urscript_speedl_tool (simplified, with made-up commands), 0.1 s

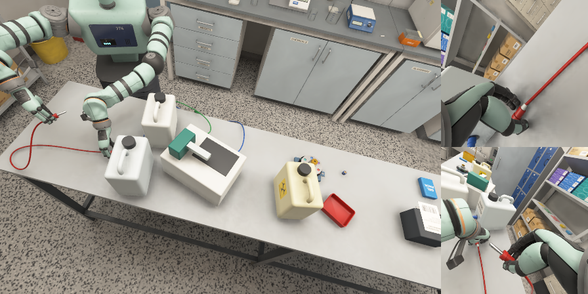R -515 650 486, 19 98 10, 54 -2 -84, 10, tips 13 29 105, 19 51 106, 6 52 105. L -361 840 469, 21 98 2, -11 1 99, 28, tips 13 -19 104, 20 -59 105, 5 -60 105. Base. Camera 853, 9 85 52, 99 -11 0

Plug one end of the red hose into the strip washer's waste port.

right: speedl(in_tool([-0.001, 0.003, 0.002, 0.00, 0.00, 0.00]), a=5)
right: rq_move(255)
right: set_thumb([0.000, 0.000, 0.000])
right: set_index([0.000, 0.000, 0.000])
right: set_middle([0.000, 0.000, 0.000])
left: speedl(in_tool([0.000, 0.000, 0.000, 0.00, 0.00, 0.00]), a=5)
left: rq_move(192)
left: set_thumb([0.000, -0.025, 0.000])
left: set_index([-0.001, 0.027, 0.000])
left: set_middle([0.000, 0.020, 0.000])
set_base([0.000, 0.000, 0.00])
